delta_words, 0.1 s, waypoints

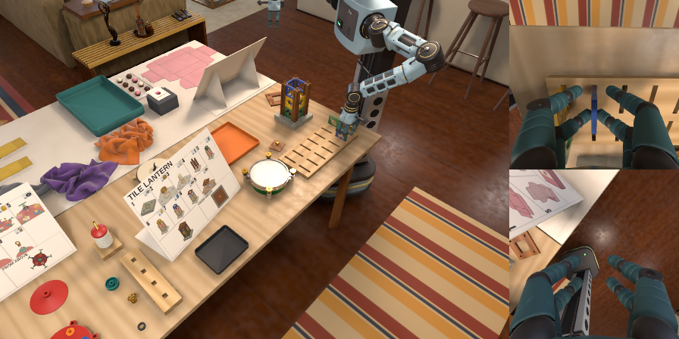R 96 882 1950, -1 100 0, 5 0 100, 36, tips 19 -26 131, 19 26 131, -19 26 131, -19 -25 131. L 410 1096 1273, 0 100 0, -69 0 -72, 31, tips 19 24 131, 19 -24 131, -19 -9 127, -19 10 127. Base. Camera 1157, -1 72 69, 100 1 0

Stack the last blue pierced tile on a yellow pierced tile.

R left 1 tipaway 0 open 1t500500499i500499499m500499500r500500500 L up 7 away 1 close 1t500501500i500500500m500515492r500485492 B500499500
